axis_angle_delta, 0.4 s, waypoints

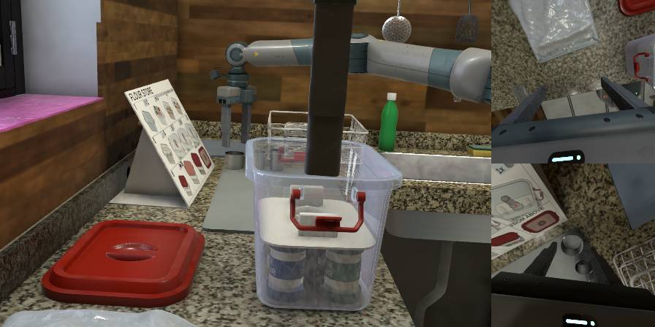R 732 -560 90, 0 0 -100, -53 -85 0, 75. L 480 555 310, 0 0 -100, 0 -100 0, 128. Base. Camera 485 1005 392, 13 -96 -23, -99 -14 4

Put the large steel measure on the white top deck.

right position: 0.2 0.1 -3.8; rotation: -0.20 -0.78 0.59 0.1
left position: 0.0 0.0 0.0
base: 0.0 0.0 0.0
